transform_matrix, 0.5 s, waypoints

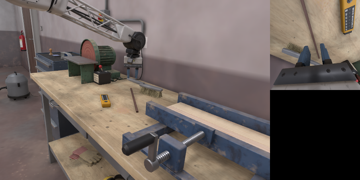R 1092 98 145, -1 0 -100, -85 52 0, 32. Camera 546 -706 379, 55 78 -31, 82 -56 5
matrix: -0.522 -0.853 -0.006 1.092 -0.853 0.522 -0.002 0.098 0.004 0.004 -1.000 0.145; gripper: 0.032

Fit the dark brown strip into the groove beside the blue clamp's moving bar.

matrix: -0.476 -0.879 0.003 1.115 -0.879 0.476 -0.003 0.111 0.002 -0.004 -1.000 0.062
